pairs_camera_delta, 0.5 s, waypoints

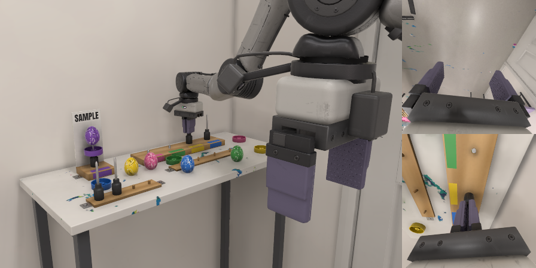R -45 -18 1337, 0 97 25, -84 -13 53, 5. L 113 49 345, -1 97 25, 73 -16 67, 94. Base. Camera 396, 0 -97 -25

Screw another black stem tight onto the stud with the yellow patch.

R: position x=+0 y=+0 z=+1 rotation rx=+0.1 ry=+15.4 rz=+3.9 grip=+15 | L: position x=+0 y=+0 z=+1 | base forward=+0 left=+0 turn_left=+0.0
